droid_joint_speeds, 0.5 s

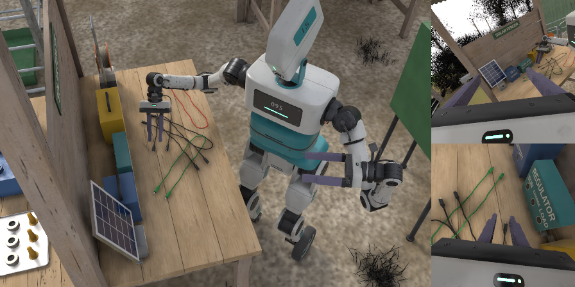R joints -23 37 54 116 -102 96 -43, 339 -469 81, 51 32 -80, 52 -85 0, 35. L joints 28 40 33 121 -63 91 -36, 377 236 424, 38 -92 -11, -89 -33 -32, 128. Torso joints 363. Base. Camera 1308 515 1592, -54 -37 -75, -56 83 0

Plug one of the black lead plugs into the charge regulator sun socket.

[-0.02, -0.01, 0.01, -0.15, -0.01, -0.04, -0.17, 0.73, 0.00, 0.00, 0.00, 0.00, 0.00, 0.00, 0.00, 0.00, 0.000, 0.000, 0.000, 0.000]
